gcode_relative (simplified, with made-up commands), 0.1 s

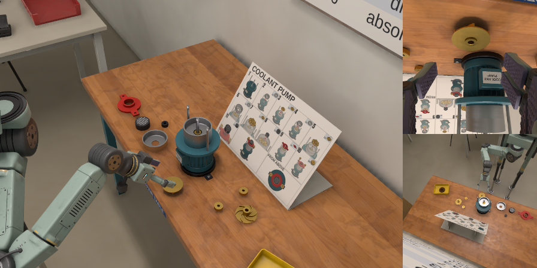R 601 -125 845, 64 19 -74, -29 96 0, 84. Base. Camera 389 -959 1809, 28 68 -68, 92 -38 0

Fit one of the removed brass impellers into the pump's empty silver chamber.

G91 G1 X-0.3 Y-0.1 Z-3.0 A0.3 B-0.9 C0.8 S83.7
